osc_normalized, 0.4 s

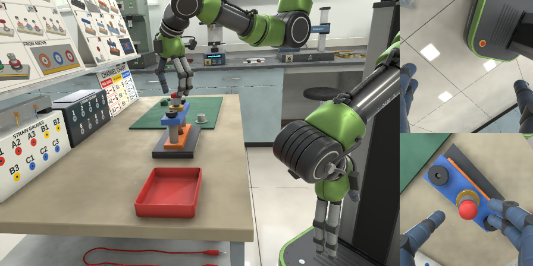R 541 -321 964, 0 0 -100, -18 98 0, 57, tips 0 -38 145, 12 36 146, -12 36 146. L 418 115 741, -30 7 -95, -94 -19 28, 126, tips 0 75 145, 12 -74 147, -12 -74 147. Base. Camera 884 341 1114, -50 -79 -36, -83 55 -5

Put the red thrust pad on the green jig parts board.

[0.004, -0.001, -0.009, 0.000, 0.000, 0.000, 0.39, 0.000, 0.049, -0.007, 0.000, -0.037, -0.006, 0.000, -0.037, -0.006, 0.000, 0.000, 0.000, 0.000, 0.000, 0.000, -1.00, 0.000, 0.000, 0.000, 0.000, 0.000, 0.000, 0.000, 0.000, 0.000, 0.000, 0.000, 0.000]
